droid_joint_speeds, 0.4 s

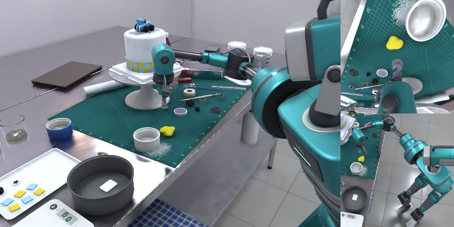R joints -9 86 47 94 -92 102 -99, 348 -458 108, 1 0 -100, 99 17 1, 40. Torso joints 401. Camera 460 470 597, -12 -87 -48, -99 15 -2

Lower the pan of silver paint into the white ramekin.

[-0.34, -0.50, 0.81, -0.21, -0.45, 0.37, -0.75, 0.00, -0.002]
